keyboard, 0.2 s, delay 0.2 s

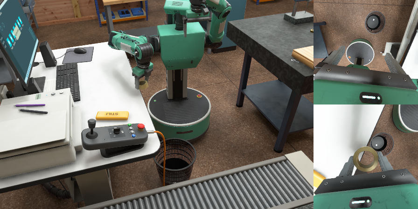R -117 770 1203, -14 98 13, 66 0 75, 62. L 184 555 1335, 0 100 0, -99 0 -11, 110. Camera 1724, -3 60 80, 100 5 0

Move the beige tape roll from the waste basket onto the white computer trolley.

R> a41 f7 w13 i1 j1 x10
